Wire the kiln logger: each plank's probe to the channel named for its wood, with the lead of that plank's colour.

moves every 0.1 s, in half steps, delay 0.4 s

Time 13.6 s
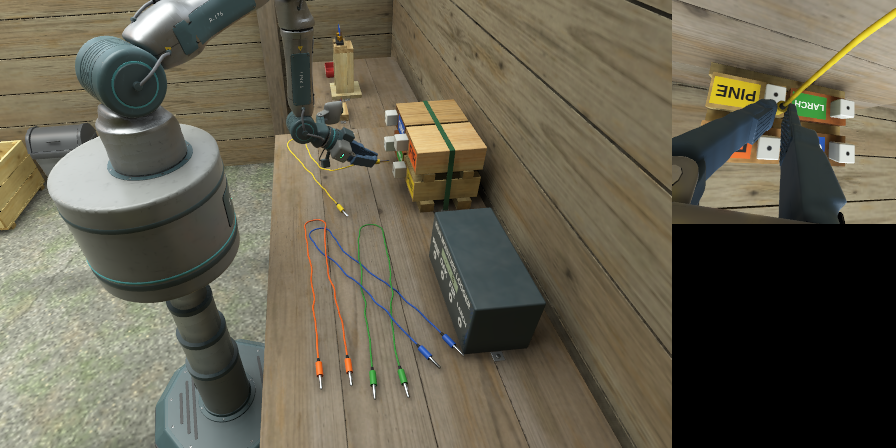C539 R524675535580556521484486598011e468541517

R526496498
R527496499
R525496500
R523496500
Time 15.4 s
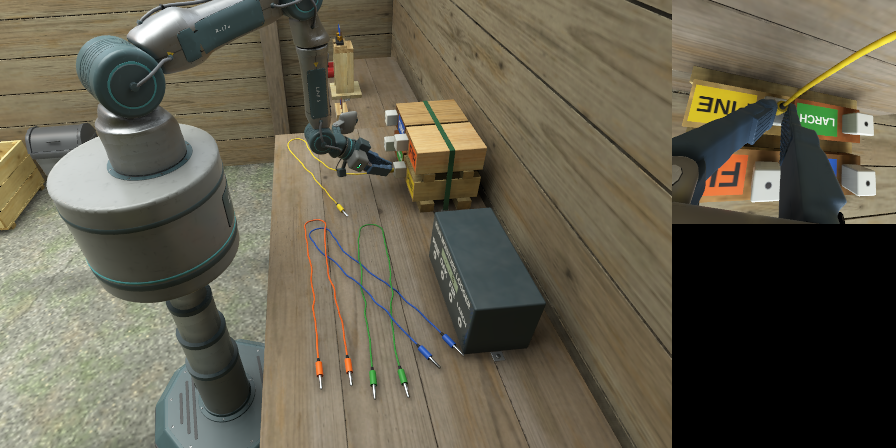C539 R535682536579557522483486598011e474551513

R496496499
R496496499501500499511
R497496497
R500496497
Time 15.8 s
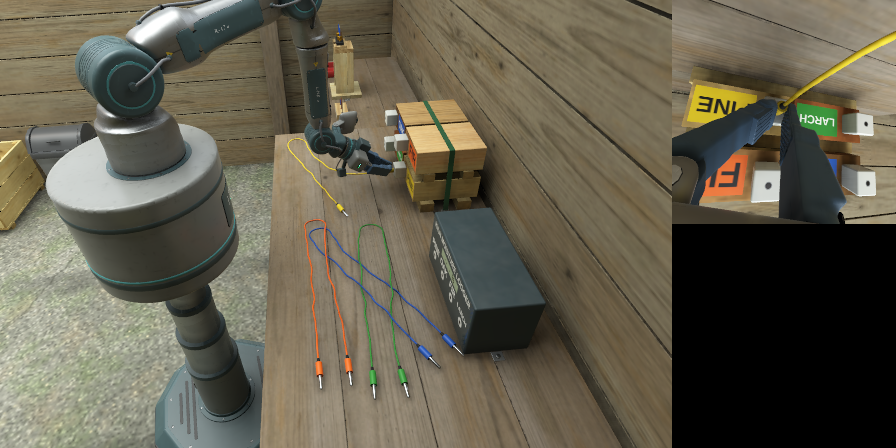C539 R535682536579557522483486598011e474551513

hold
hold
hold
hold
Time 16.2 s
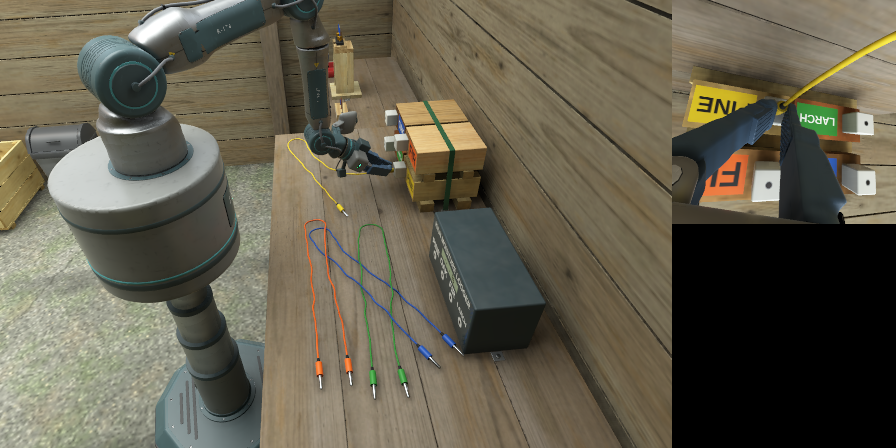C539 R535682536579556522483486597011e474551514

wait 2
R476478495500504500500
R456460492500508500500
R452466488499520499500
R462486481499532499500
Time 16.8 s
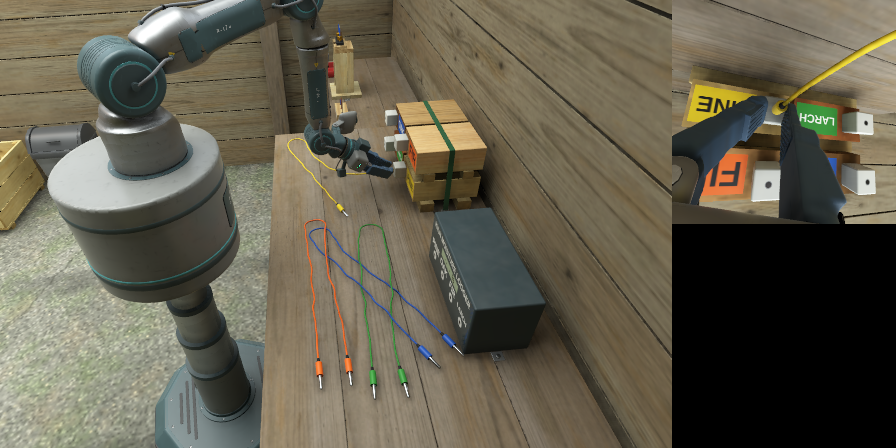C539 R535682536580556522483486597022e474551514

R468502475500538500500
R471506473500540500500
R469508471500540500500
R467508471500540500500
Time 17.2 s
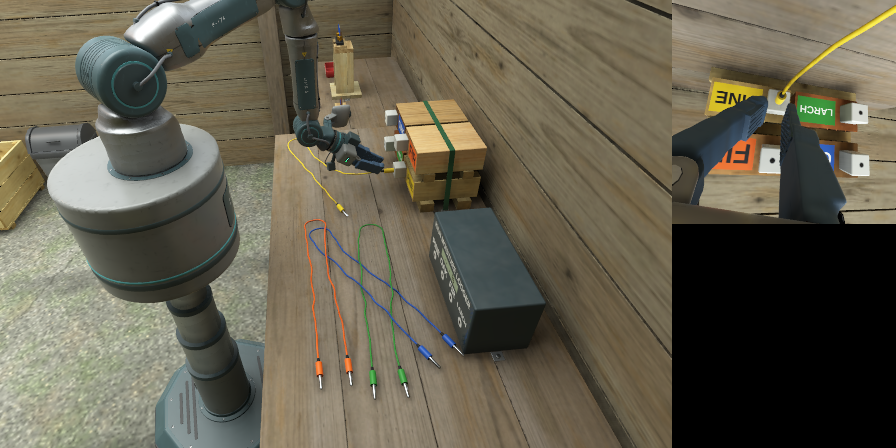C539 R527676534582556514493486599022e469545518

R465508472500540500500
R465508472499538499500
R468506473499538499500
R467506471499538501500
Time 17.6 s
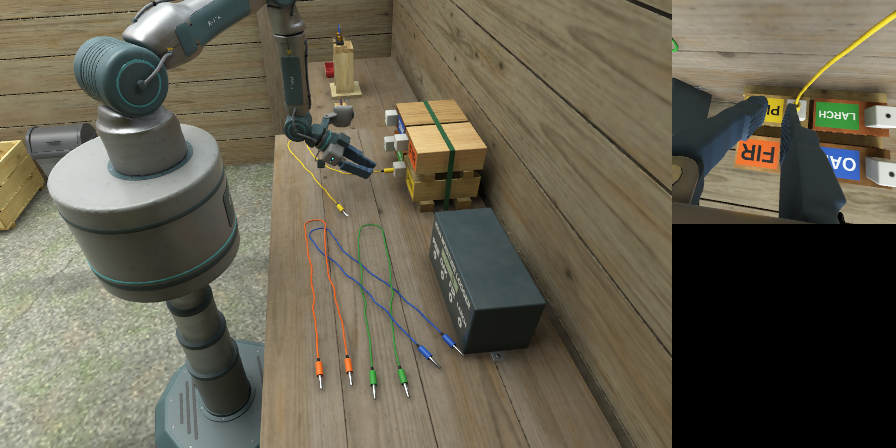C539 R521678528582556490522486597022e461547526

R465508472499540501500
R465508472500540500500
R465508472500538500500
R464508474500538500500
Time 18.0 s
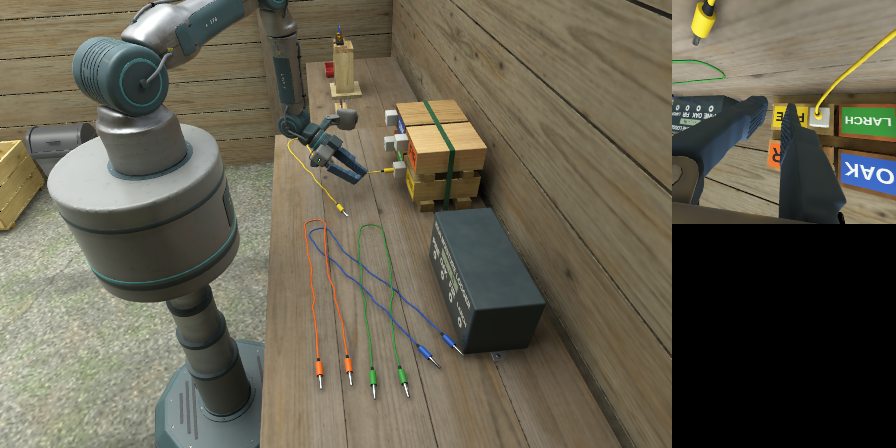C539 R514680523576556467548486587022e456550531

R464508474500538500500
R464506474500538500500
R464506474500538500500
R465506475500536500500
